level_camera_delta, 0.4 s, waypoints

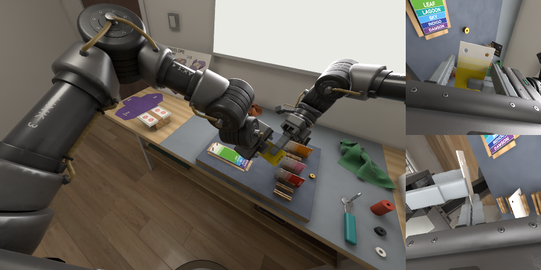R 235 392 330, -58 70 -43, 56 72 42, 1. L 201 392 355, 56 72 42, 58 -70 42, 68. Base. Camera 1351, 0 69 72, 100 0 0

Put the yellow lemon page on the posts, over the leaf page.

R500500500500500500517 L500500500500500500486 B500500500
